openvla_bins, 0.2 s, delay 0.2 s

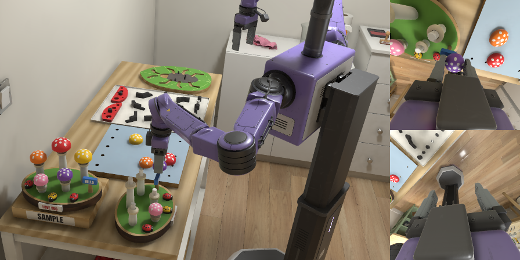R 190 -342 1789, -8 85 52, 61 -37 70, 94. L -115 112 1461, -9 85 52, 5 -52 85, 45. Camera 983, 8 -85 -52

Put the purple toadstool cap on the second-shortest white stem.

128 128 128 128 128 128 255 126 139 114 128 127 128 94
